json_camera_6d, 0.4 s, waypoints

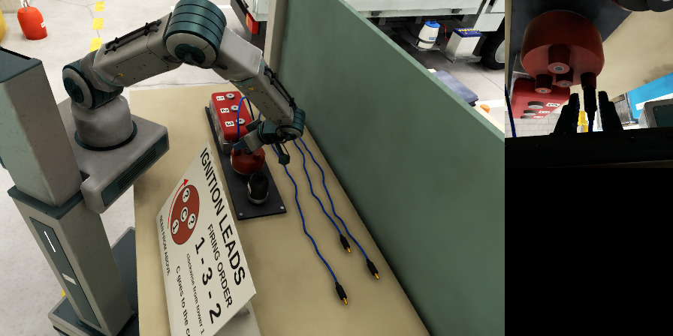R -34 -72 1106, -59 19 79, -64 49 -59, 25. Base. Camera 839, 7 -73 -68
{"arm": {"position": [-0.034, -0.072, 1.106], "rotation": [0.499, 0.851, 0.166, -0.639, 0.490, -0.593], "gripper": 0.025}, "base": [0.000, 0.000, 0.000]}

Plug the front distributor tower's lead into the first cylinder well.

{"arm": {"position": [0.024, -0.088, 1.093], "rotation": [0.322, 0.930, -0.179, -0.900, 0.242, -0.362], "gripper": 0.025}, "base": [0.000, 0.000, 0.000]}
